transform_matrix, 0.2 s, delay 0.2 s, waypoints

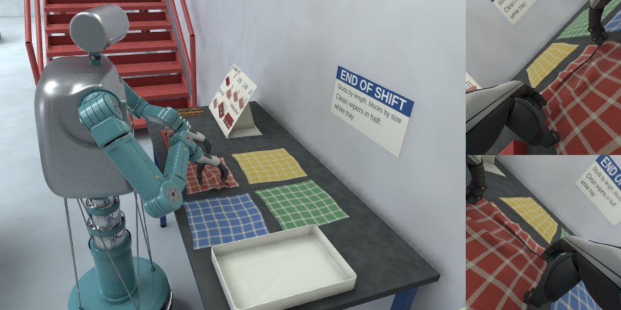R 420 -95 40, 6 0 -100, 100 -4 6, 73, tips 15 3 125, 21 91 126, 4 91 126. L 416 116 36, 5 0 -100, -100 3 -5, 57, tips 15 -11 124, 21 -83 126, 4 -83 125. Base. Camera 105 -1269 834, 28 83 -49, 95 -31 2
right matrix: 0.039 0.998 0.059 0.420 0.999 -0.039 0.000 -0.095 0.003 0.058 -0.998 0.040; gripper: 0.073; thumb: 0.015 0.003 0.125; index: 0.021 0.091 0.126; middle: 0.004 0.091 0.126
left matrix: -0.035 -0.998 0.053 0.416 -0.999 0.035 0.001 0.116 -0.003 -0.053 -0.999 0.036; gripper: 0.057; thumb: 0.015 -0.011 0.124; index: 0.021 -0.083 0.126; middle: 0.004 -0.083 0.125
base: 0.000 0.000 0.000

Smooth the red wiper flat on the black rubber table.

right matrix: 0.038 0.995 0.087 0.414 0.999 -0.038 0.000 -0.093 0.003 0.087 -0.996 0.039; gripper: 0.085; thumb: 0.015 -0.003 0.124; index: 0.021 0.097 0.126; middle: 0.004 0.097 0.126
left matrix: -0.035 -0.996 0.082 0.410 -0.999 0.035 -0.001 0.117 -0.002 -0.082 -0.997 0.035; gripper: 0.068; thumb: 0.015 -0.006 0.124; index: 0.021 -0.088 0.126; middle: 0.004 -0.088 0.125
